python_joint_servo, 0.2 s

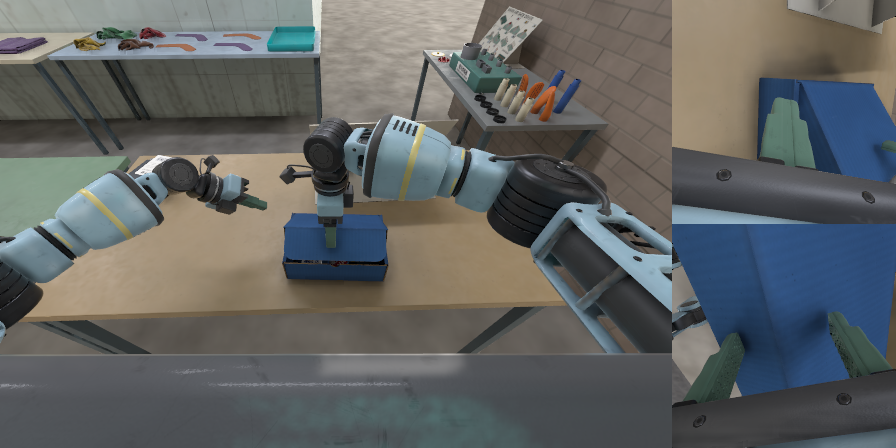R joints 89 7 -86 76 81 -91 -22, 474 11 991, -2 0 -100, 100 0 -2, 76. L joints 68 43 -66 78 99 -51 15, 582 197 957, 31 -64 -70, -18 -77 61, 0. Torso joints 512. Base. Head 0 49. Camera 97 0 1435, 66 0 -75, 0 -100 0
right.servo_j([1.560, 0.130, -1.501, 1.333, 1.420, -1.583, -0.377])
right.gripper.move(0.076)
left.servo_j([1.187, 0.757, -1.159, 1.359, 1.721, -0.886, 0.256])
left.gripper.move(0.000)
torso.move(0.512)
base.move(0.000, 0.000, 0.000)
head.move(-0.002, 0.851)

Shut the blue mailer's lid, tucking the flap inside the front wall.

right.servo_j([1.559, 0.130, -1.502, 1.334, 1.418, -1.581, -0.377])
left.servo_j([1.234, 0.582, -1.129, 1.065, 1.830, -1.032, 0.110])
head.move(-0.001, 0.850)
